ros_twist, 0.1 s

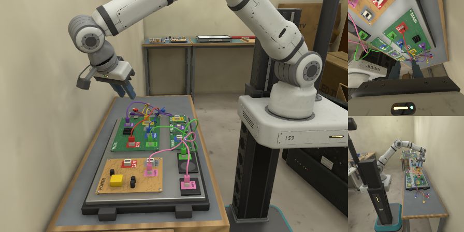R 140 -558 218, -48 29 -83, -52 -86 0, 30. Base. Camera 873 -448 468, -91 4 -41, 5 100 -1

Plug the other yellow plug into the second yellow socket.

twist: {linear: {x: -0.089, y: -0.004, z: 0.009}, angular: {x: -0.45, y: -0.42, z: -1.34}}
gripper: {position: 0.030}
cmd_vel: {linear: {x: 0.000, y: 0.000}, angular: {z: 0.00}}
